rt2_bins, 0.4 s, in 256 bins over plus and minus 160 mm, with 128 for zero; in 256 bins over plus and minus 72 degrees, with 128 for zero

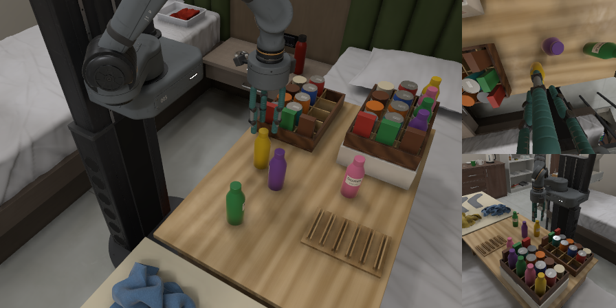R 393 94 951, 0 0 -100, 56 -83 0, 48. Base. Camera 719 -603 1562, -38 62 -69, 85 53 0

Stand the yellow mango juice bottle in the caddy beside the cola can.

0 128 128 112 128 128 129 240 128 128 128
